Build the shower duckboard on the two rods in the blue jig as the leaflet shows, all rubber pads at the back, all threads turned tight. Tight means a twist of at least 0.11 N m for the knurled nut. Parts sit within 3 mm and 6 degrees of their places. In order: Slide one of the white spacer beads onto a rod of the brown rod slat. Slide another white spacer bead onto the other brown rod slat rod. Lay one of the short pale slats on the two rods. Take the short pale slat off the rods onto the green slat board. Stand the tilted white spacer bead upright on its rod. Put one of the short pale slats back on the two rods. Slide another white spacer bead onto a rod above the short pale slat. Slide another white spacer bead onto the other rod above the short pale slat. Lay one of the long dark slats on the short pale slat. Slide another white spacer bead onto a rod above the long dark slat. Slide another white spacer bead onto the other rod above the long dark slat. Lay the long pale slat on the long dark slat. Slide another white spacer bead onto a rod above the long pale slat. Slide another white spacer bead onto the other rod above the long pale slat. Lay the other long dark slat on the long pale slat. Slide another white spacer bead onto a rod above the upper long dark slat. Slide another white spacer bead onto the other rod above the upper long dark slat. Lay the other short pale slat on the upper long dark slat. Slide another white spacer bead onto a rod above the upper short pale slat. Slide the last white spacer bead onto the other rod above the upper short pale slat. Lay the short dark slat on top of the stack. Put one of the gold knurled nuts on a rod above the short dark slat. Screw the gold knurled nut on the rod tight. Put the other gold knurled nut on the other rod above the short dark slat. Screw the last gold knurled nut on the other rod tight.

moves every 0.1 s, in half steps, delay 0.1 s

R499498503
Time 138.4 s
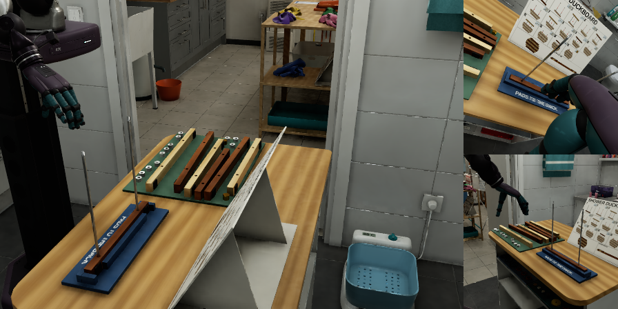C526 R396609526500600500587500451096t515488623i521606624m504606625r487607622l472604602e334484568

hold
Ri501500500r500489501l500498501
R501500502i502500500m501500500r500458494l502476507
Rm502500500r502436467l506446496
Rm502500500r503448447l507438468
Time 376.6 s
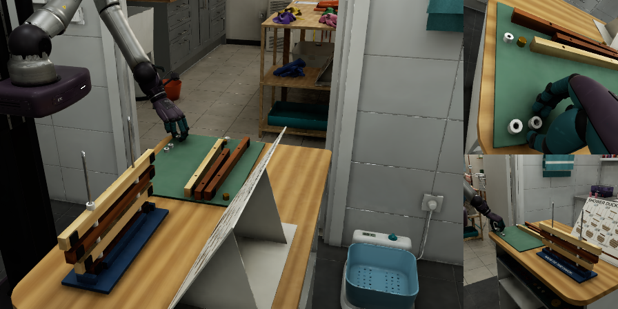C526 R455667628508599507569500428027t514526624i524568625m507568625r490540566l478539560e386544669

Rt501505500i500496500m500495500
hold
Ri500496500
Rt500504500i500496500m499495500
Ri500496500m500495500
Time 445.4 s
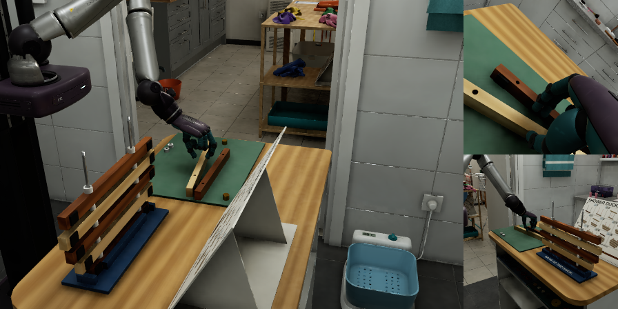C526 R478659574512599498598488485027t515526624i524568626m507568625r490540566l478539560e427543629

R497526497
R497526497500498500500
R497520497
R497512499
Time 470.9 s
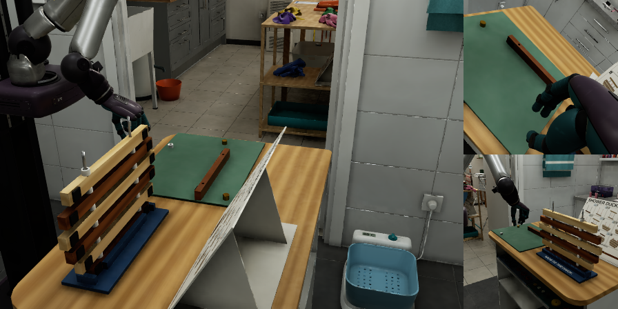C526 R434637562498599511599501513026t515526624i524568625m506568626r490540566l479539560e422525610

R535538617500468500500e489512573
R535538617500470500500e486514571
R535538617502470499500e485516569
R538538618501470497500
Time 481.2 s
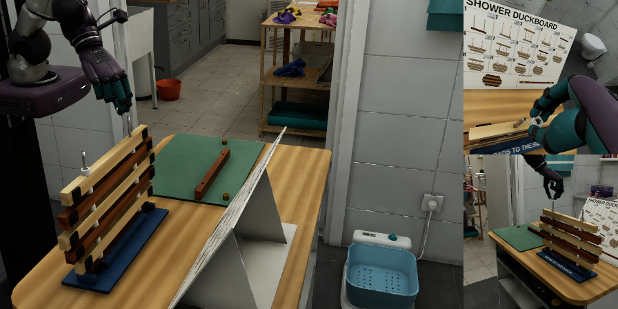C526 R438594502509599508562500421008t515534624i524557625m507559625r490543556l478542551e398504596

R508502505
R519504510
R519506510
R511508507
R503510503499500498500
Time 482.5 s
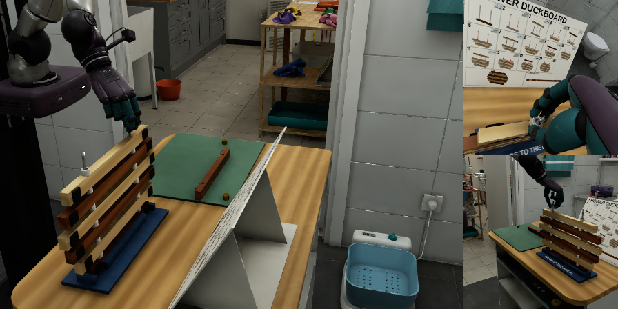C526 R442607504510599507562500422008t515534624i524557625m507559625r490543556l478542551e403508591

hold
hold
R498500501
hold
Rt500510497i499496499m499495498
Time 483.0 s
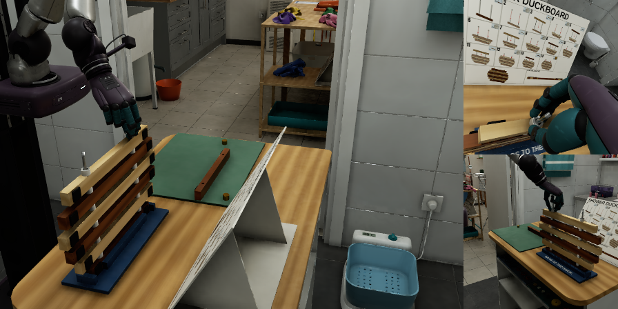C526 R442609504510599507562499421008t516534624i524557625m507559625r490543556l478542551e403508591

Rt500503499i500499500m500498500
Rt500499500i500501500m500501500
Rt500497500i500503500m501503500
Rt500495500i500505500m500506500
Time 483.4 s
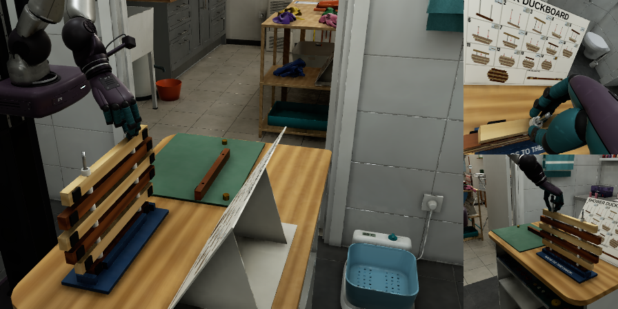C526 R442609504510599507562499421012t515532624i524558625m507560625r490543556l478542551e403508591

Rt500492500i500510500m500509500r500498504l501498503
Rt500494500m499509500l500499503
Rt500497500m499508500r500498507l500499504
Rr500500504l500499502
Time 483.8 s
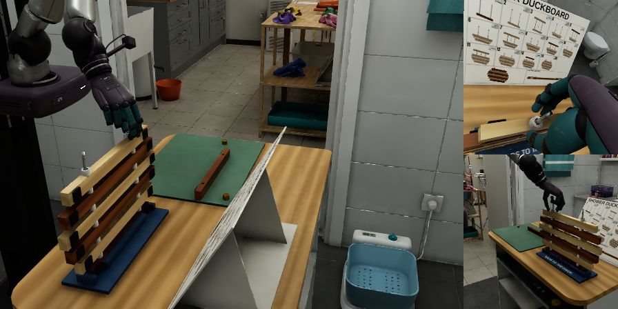C526 R442609504510599507562500421028t515526624i524568625m506570625r490541561l478541555e403508591

Rr500500504l501498504
R496498500m500499500r500500502l501499504
R489490493m501497500r500500502
R481480488r500500502l500500502
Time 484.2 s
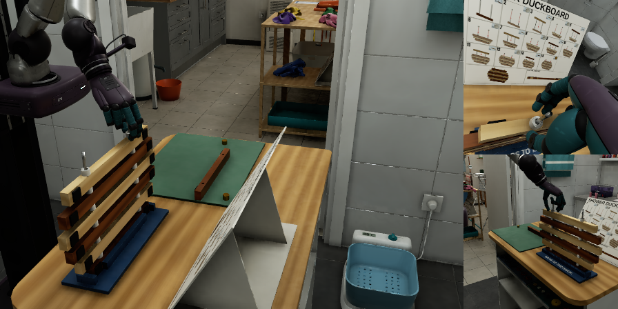C526 R441608503510599507562500422028t515526624i524568625m506570625r490541565l479539559e403508590

R475464484500504500500m500498500
R474448488498510501500r500499501
R495436510498520501500e491492557
R520434535499528503500
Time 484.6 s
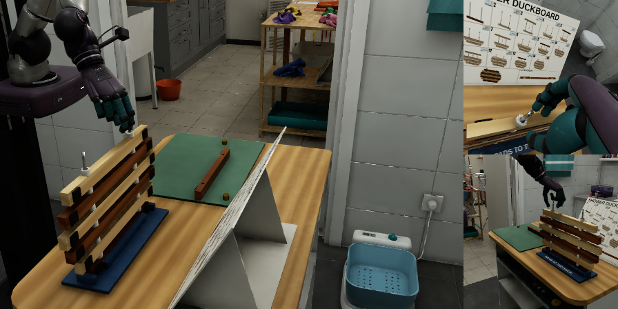C526 R438599502510599506555499417028t515526624i524568625m506568625r490540566l478539560e400506594

R542440555499536503500
R550450560499542503500
R548464559498546501500
R544480556498546501500e570596619
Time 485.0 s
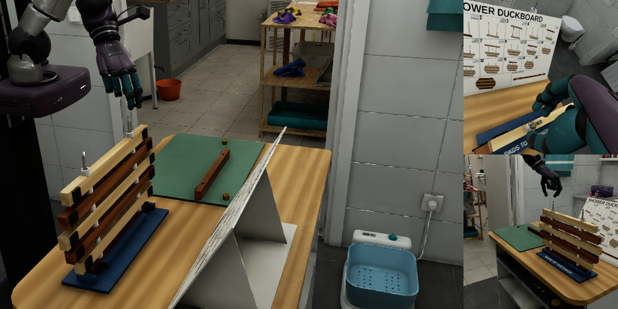C526 R447590513510599502532499405028t515526624i524568625m506568625r490540566l478539560e407513616

R538500550498546501500
R535518542499544503500
R531532538499544503500
R528540534499544503500
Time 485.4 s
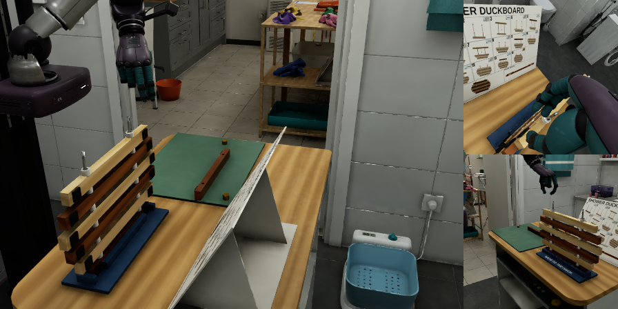C526 R453593520509600499508498400028t515526624i524568625m506568625r490540566l478539560e419532632

R525544533501546502500
R524546531501546502500
R524548531501546502500
R526548531499544503500e529594515
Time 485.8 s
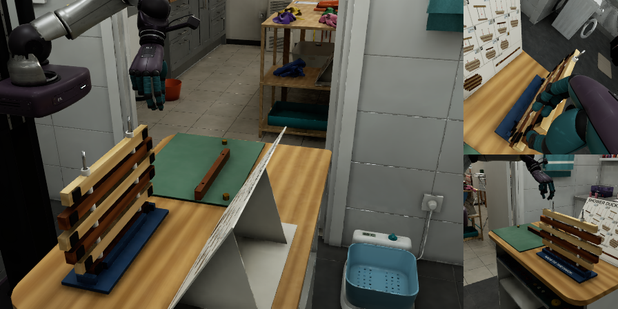C526 R458601526507600496479498402028t515526624i524568625m506568625r490540566l478539560e426551639

R527546533501544502500e526584505
R524546531501544502500e523574498
R524546531501544502500e520560490
R524546531501544502500e520554484
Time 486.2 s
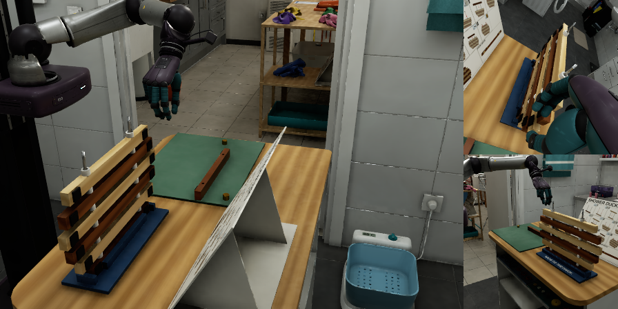C526 R463610533504600494453497412028t515526624i524568625m506568625r490540566l478539560e430565639

R526546531501544502500e521550477
R526546531501544502500e522546473
R526546531503544501500
R527546533503544501500
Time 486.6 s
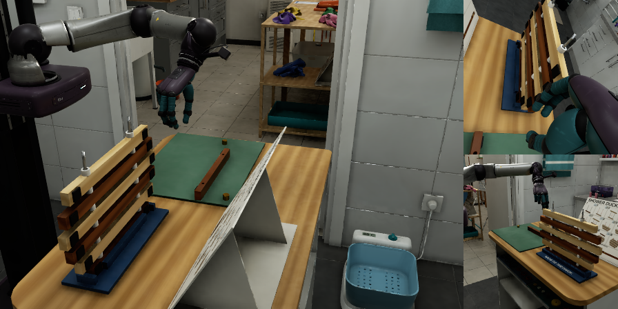C526 R468619539501600493430496428028t515526624i524568625m506568625r490540566l478539560e433573635

R527546533503544501500
R527546533503544501500
R524546531503546501500
R524546531503546501500
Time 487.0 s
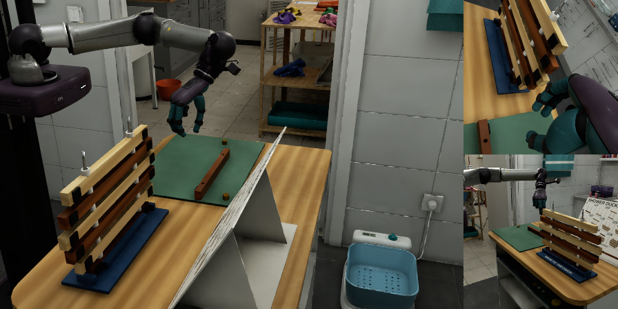C526 R474628545498600494413496451028t515526624i524568625m506568625r490540566l478539560e437578628

R524544531503544501500e520502446
R526546531504544500500e518486440
R526544531504544500500e518478434
R526544531503544501500e517482430
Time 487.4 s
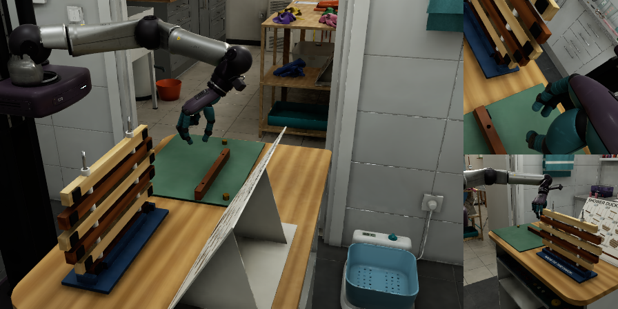C526 R479636551496600497403495477028t515526624i524568625m506568625r490540566l478539560e440577618

R526544531503544501500
R524544531502544499500
R524544531504544499500
R524548530504544499500
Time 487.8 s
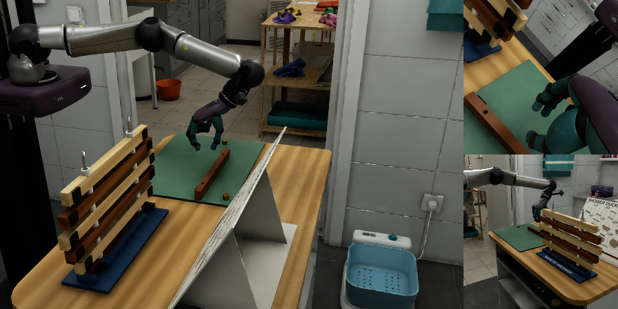C526 R484645557495600499400495505028t515526624i524568625m506568625r490540566l478539560e442578607

R522552526504540499500
R517558522504534499500
R510552515502522499500
R505540507
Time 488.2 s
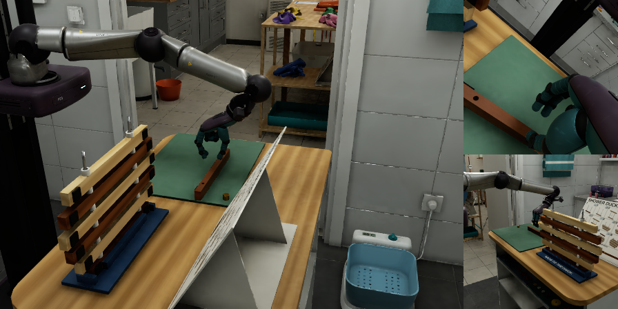C526 R487655562494600501404494526028t515526624i524568625m506568625r490540566l478539560e443583597

R501524502
hold
R497504499
hold
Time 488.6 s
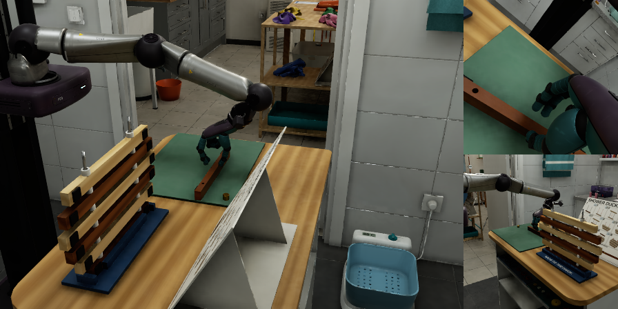C526 R488658562495600501404495528028t515526624i524568625m506568625r490540566l478539560e443585596

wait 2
R496504500
R496512500
R496522500
R497528499500502500500
